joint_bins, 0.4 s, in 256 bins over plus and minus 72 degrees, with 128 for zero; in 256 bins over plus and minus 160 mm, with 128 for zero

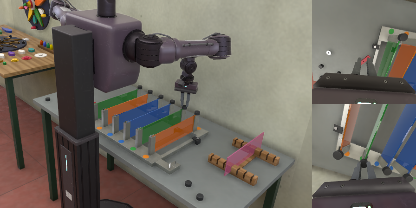R joints 90 26 -110 92 -70 -1 131, 474 -100 138, 1 -1 -100, -43 91 -1, 16. L joints 108 77 -122 116 -75 -3 -48, 382 359 182, 0 0 -100, 9 -100 0, 16. Torso joints 783. Base. Camera -791 -1055 891, 66 61 -44, 69 -72 6

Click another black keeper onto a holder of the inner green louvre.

131 129 130 131 125 129 130 38 128 129 128 129 128 128 128 37 128 128 128 128
